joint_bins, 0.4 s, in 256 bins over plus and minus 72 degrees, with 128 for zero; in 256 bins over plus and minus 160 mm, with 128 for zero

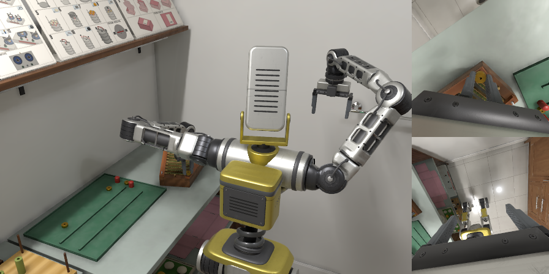R joints 153 29 -121 88 -38 99 -132, 376 -148 434, 0 0 -100, 0 -100 0, 110. L joints 43 100 -60 120 88 -72 72, 296 429 78, 0 0 -100, -76 65 0, 23. Torso joints 390. Base. Camera -1030 -328 960, 81 41 -42, 44 -90 -1

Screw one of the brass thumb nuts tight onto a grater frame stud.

128 128 128 128 128 128 128 255 126 128 130 128 128 129 47 0 128 128 128 128
